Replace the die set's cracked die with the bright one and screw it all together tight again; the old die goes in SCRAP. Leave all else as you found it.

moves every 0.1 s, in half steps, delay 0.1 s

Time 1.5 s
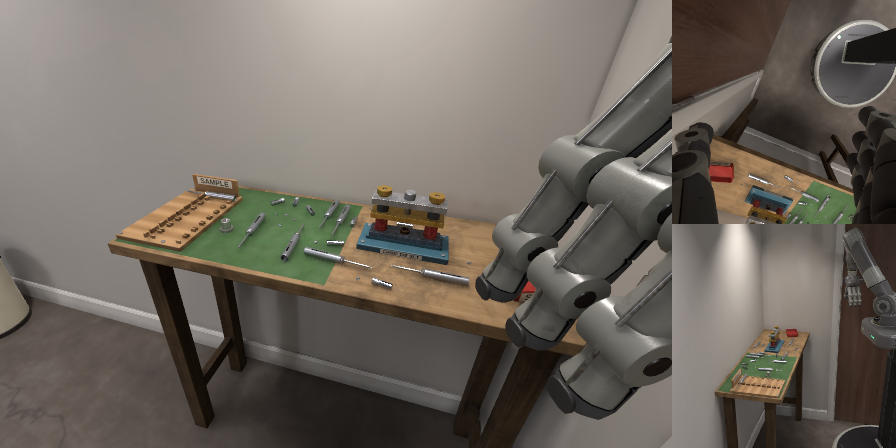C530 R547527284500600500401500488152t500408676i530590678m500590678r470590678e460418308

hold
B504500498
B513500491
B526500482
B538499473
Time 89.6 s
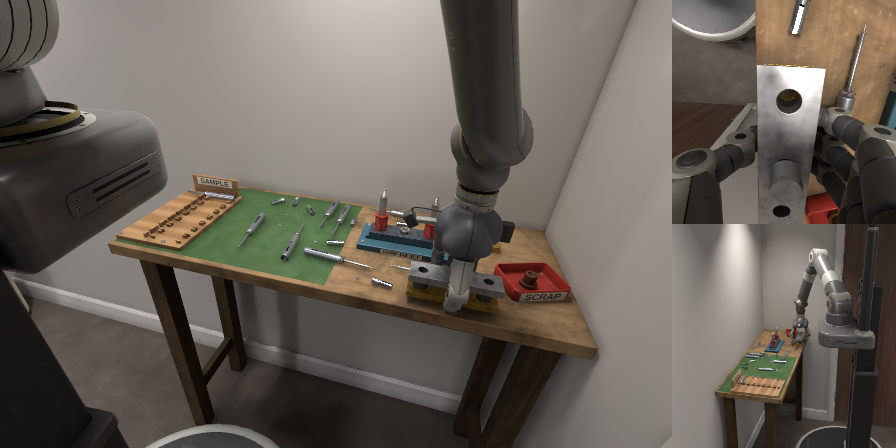C530 R555602369500600500527500596038t500469675i530530678m500530678r470530678e508448347

R498466502
R499442510
R495422520
R490402539
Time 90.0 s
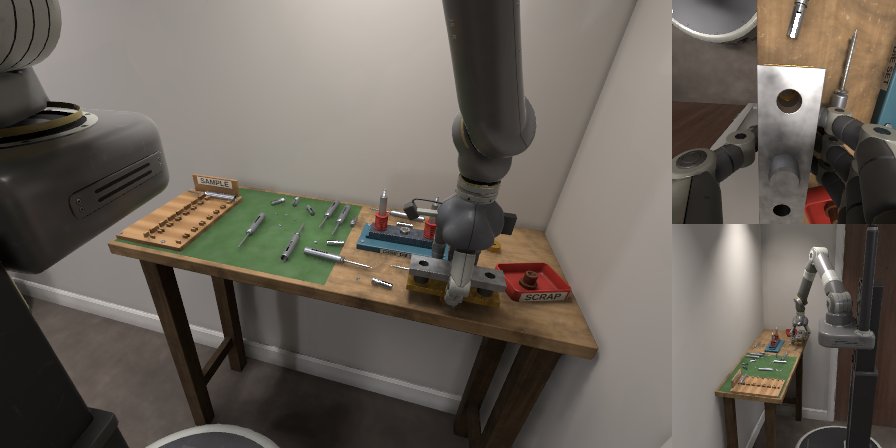C530 R555595370500600500527500596038t500469675i530530678m500530678r470530678e504442347

R483398557
R478408573
R475420582
R475430590
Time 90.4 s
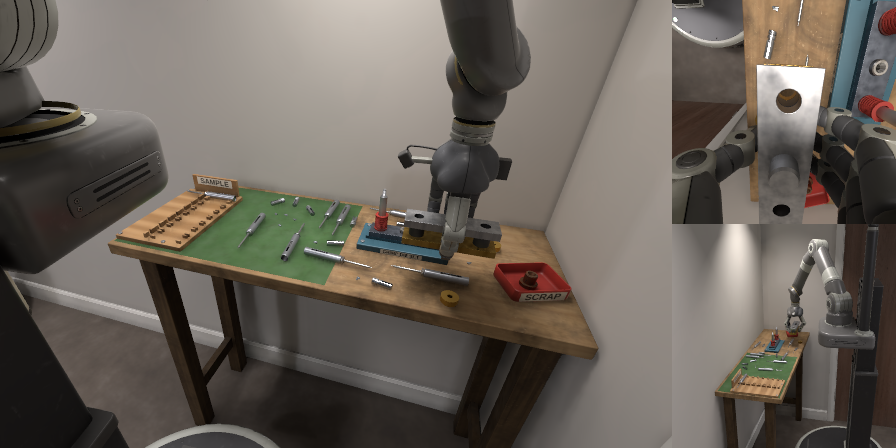C530 R550574386500600500527500596038t500469675i530530678m500530678r470530678e494431353

R475440592
R473452594
R473464592
R476482579
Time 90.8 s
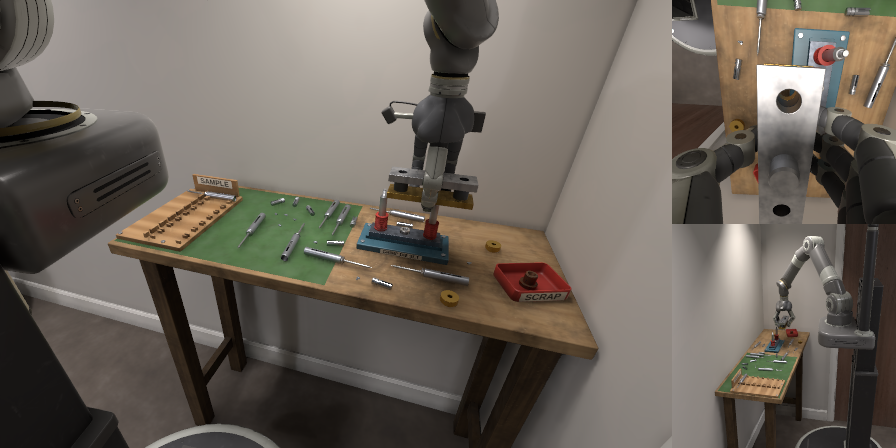C530 R545565406500600500527500596038t500469675i530530678m500530678r470530678e487428362

R481496561
R488508535
R495512516
R498506502
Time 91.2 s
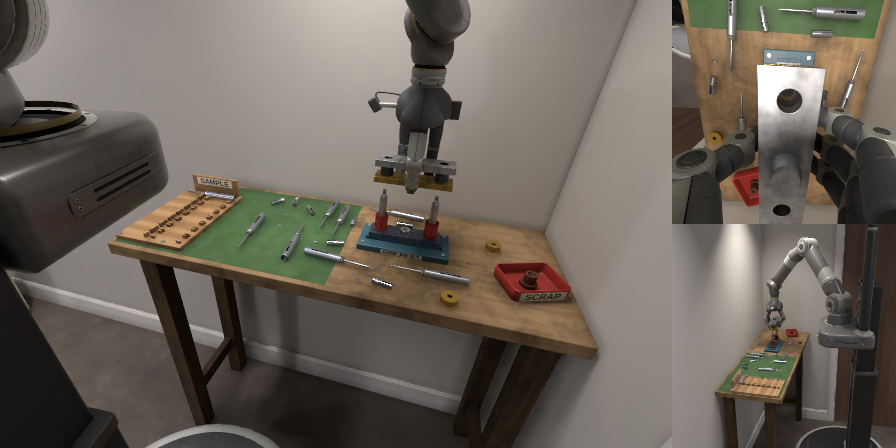C530 R542568415500600500527500596038t500469675i530530678m500530678r470530678e488431367

hold
hold
hold
hold
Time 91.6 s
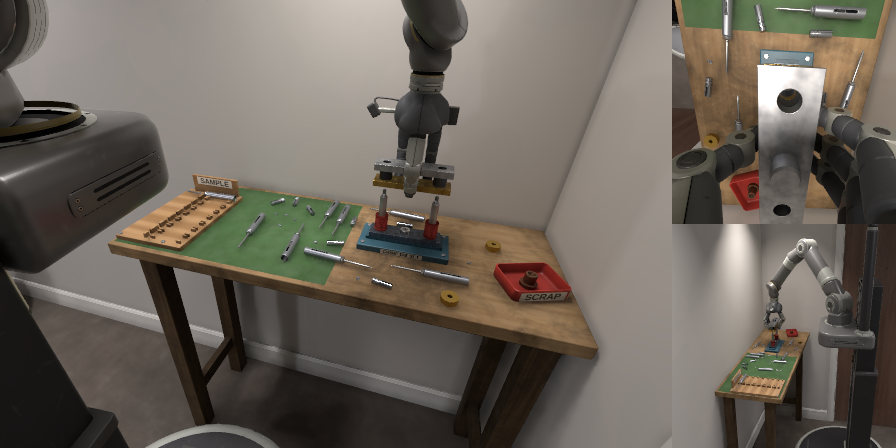C530 R542569415500600500527500596038t500469675i530530678m500530678r470530678e488432367

R498500500500500502500
R498508498498500502500
R500514498498500502500e514516501
R500516500
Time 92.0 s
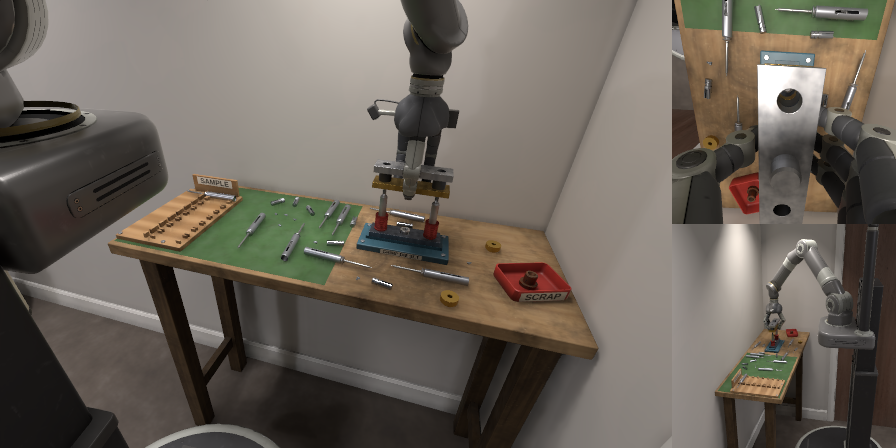C530 R542572415499600499527501596038t500469675i530530678m500530678r470530678e490434368

R498522498
R498526498
R498528498
R498528498
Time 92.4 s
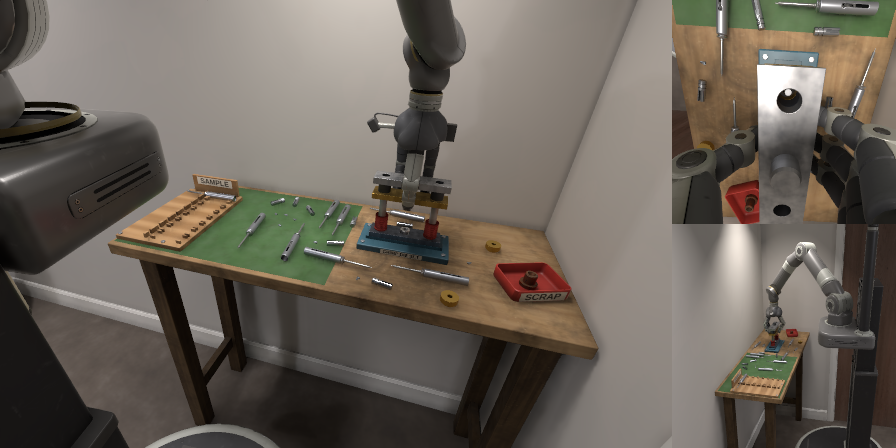C530 R542579415498600499527501596038t500469675i530530678m500530678r470530678e493439370

R498524498
R498520498
R498516498
R498512498
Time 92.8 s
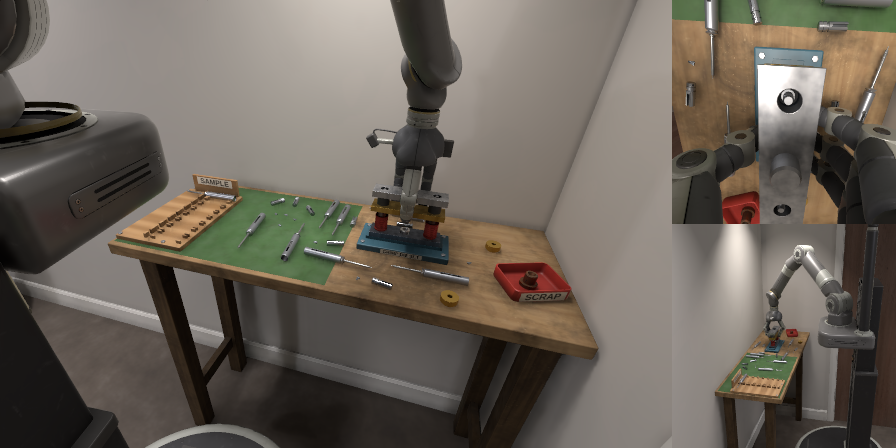C530 R542586415498600499527501596038t500469675i530530678m500530678r470530678e495443371

R498502498
hold
hold
R498500498t500520494i500488497m500488497r500488497
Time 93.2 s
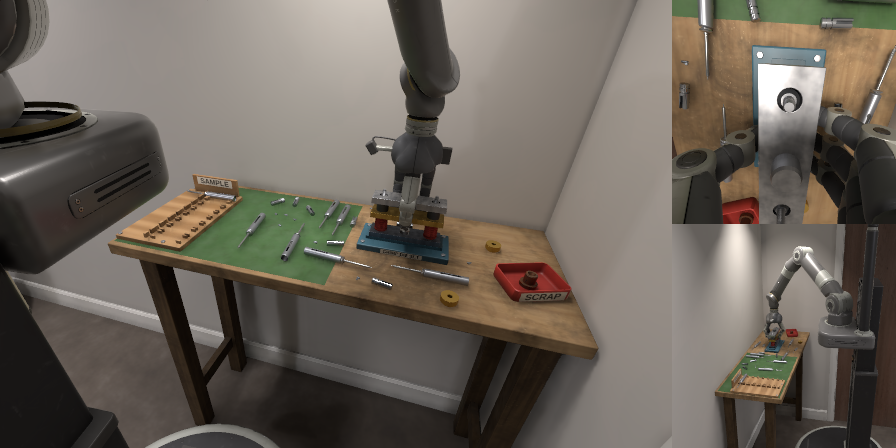C530 R542588415499600499527501596038t500469675i530530678m500530678r470530678e496443372

Rt500507498i500496499m500496499r500496499
Rt500499500i500501500m500501500r500501500
R498498498t500498500i500502500m500502500r500502500
Rt500497500i500503500m500503500r500503500
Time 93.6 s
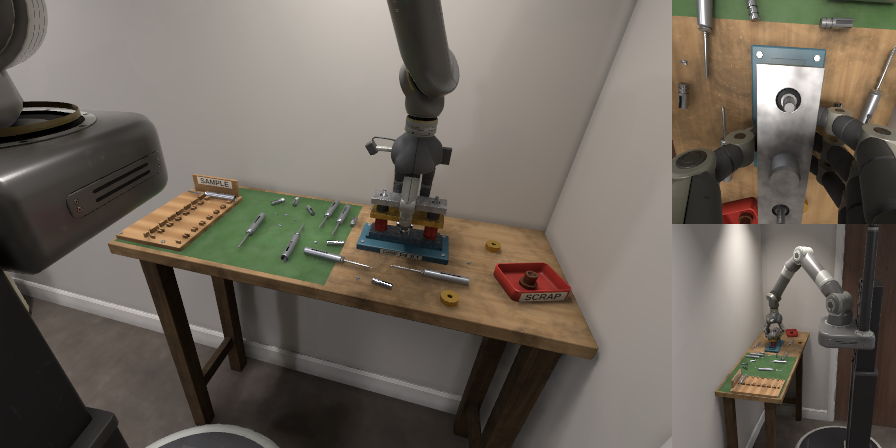C530 R542588415499600500527501596041t500467676i530532678m500531678r470531678e496443372

Rt500496500i500504500m500504500r500504500
Rt500492500i500508500m500508500r500508500
Ri500506500m500506500
Rr500504500
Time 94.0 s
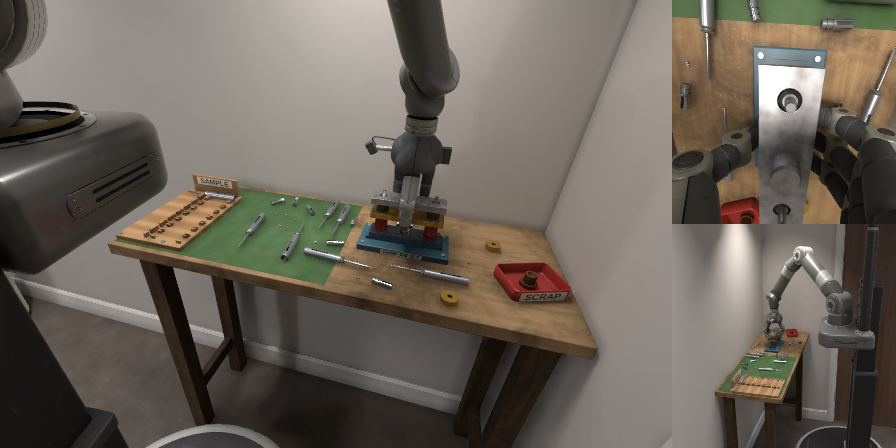C530 R542588415499600499527501596054t500461675i530539678m500539678r470539678e496443372

hold
hold
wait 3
R500496500
R500480500
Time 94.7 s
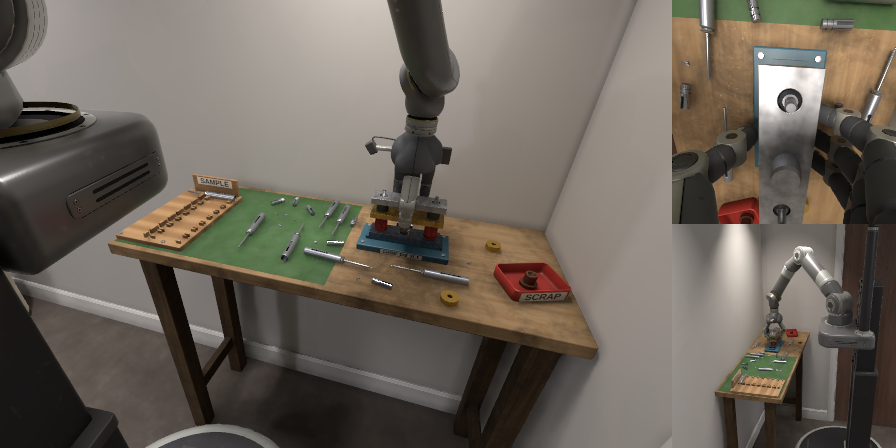C530 R542588415498600499527501596057t500459675i530540678m500540678r470540678e496443372

R500460500
R500432498500498500500
R500414492500494500500t500504501i500495500m500496500r500495500
R505416478500482500500m500495500
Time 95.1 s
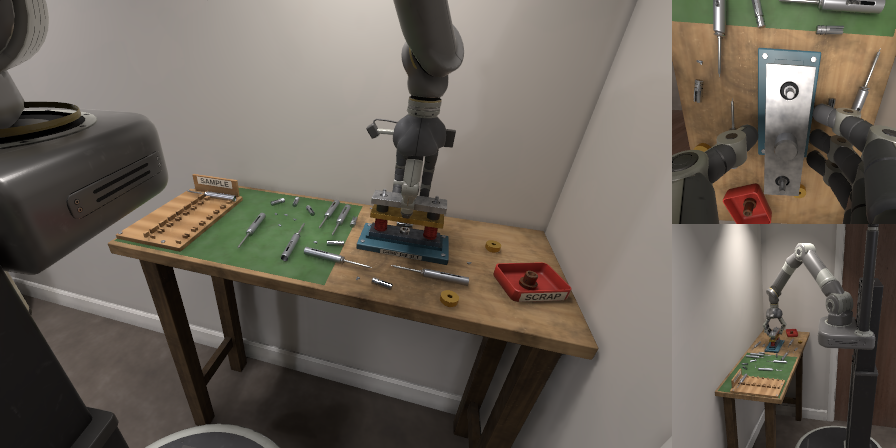C530 R542574414499600500525501597057t500459676i530539678m500539678r470539678e491435368

R512432461500468500500t500505501i500494500m500495500r500495500
R517460447500454502500t500503499i500498499m500498499r500498499
R519486439500446502500t500511498i500493499m500494499r500494499
R518508435500444500500t500504499i500498500m500498500r500498500
